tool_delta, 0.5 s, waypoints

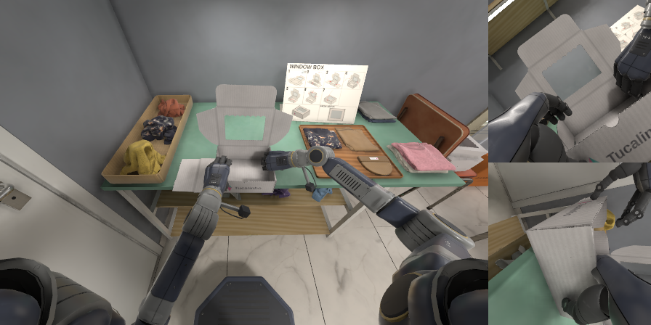R 114 553 471, -10 77 63, -99 -1 -14, 4, tips 13 40 123, 21 62 124, 3 56 126, -12 56 121, -27 59 109. L -63 491 371, 8 79 61, -10 61 -78, 72, tips 15 -3 124, 21 -90 125, 4 -91 125, -13 -91 122, -28 -92 108. Base. Head 0 49. Camera 585, 0 75 66, 100 0 0

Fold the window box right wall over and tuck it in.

R501500503499498499498t501500500i500499499m500500500r500499499l500500500 L500499501500500500499t500500500i500500500m500500500r500500500l500500500 B501500500
